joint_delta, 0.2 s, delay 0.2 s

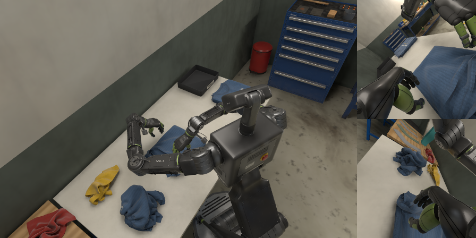R joints 67 2 -85 107 59 -65 15, 282 183 122, 1 -1 -100, 3 100 -1, 36, tips 15 21 124, 21 73 125, 4 73 125, -12 73 122, -28 75 110. L joints 60 49 -57 77 109 -79 -70, 505 236 124, 0 -9 -100, -1 100 -9, 36, tips 15 -21 124, 21 -72 126, 4 -73 125, -12 -73 122, -28 -75 109. Torso joints 436. Base. Camera -446 570 1294, 61 -31 -73, -51 -86 -6

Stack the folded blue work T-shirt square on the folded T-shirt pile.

R500502500501501501498499t500500500i500499500m500500500r500500500l500500500 L501498499499499500501499t500500500i500500500m500501500r500500500l500501500 B475541402
